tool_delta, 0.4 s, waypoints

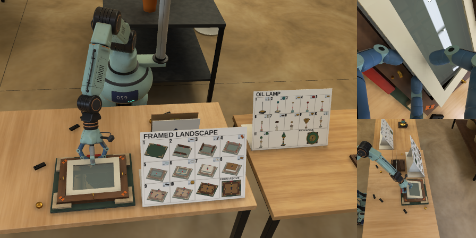R -261 1173 1000, 7 89 -45, -77 -24 -59, 39, tips 0 -28 133, 24 14 133, -23 14 133. Base. Camera 1221, 5 67 74, 100 -8 0

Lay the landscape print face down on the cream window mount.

R492495495t500500500i500500500m500500500 B500500500
